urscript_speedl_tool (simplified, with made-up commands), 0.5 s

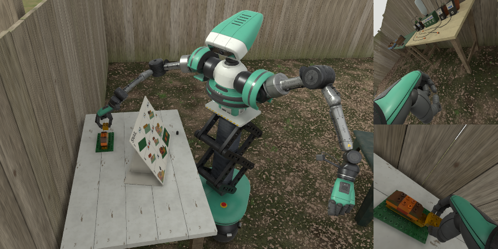R -426 924 1338, 0 100 0, -99 0 -16, 26, tips 15 25 125, 24 65 125, 7 66 125, -10 42 56, -22 42 51. L 591 827 695, 1 100 1, 40 -1 92, 0, tips 17 -37 106, 18 -57 108, 6 -43 74, -10 -40 66, -21 -39 59. Base. Camera 1001, 3 55 83, 100 -5 0

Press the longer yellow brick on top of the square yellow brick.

right: speedl(in_tool([0.011, 0.004, 0.020, 0.01, -0.01, -0.04]), a=5)
right: rq_move(226)
right: set_thumb([0.000, 0.000, 0.000])
right: set_index([0.000, 0.000, 0.000])
right: set_middle([0.000, 0.000, 0.000])
right: set_ring([0.000, 0.000, 0.000])
right: set_little([0.000, 0.000, 0.000])
left: speedl(in_tool([0.000, 0.000, 0.000, 0.00, 0.00, 0.00]), a=5)
left: rq_move(254)
left: set_thumb([0.000, 0.000, 0.000])
left: set_index([0.000, 0.000, 0.000])
left: set_middle([0.000, 0.000, 0.000])
left: set_ring([0.000, 0.000, 0.000])
left: set_little([0.000, 0.000, 0.000])
set_base([0.000, 0.000, 0.000])
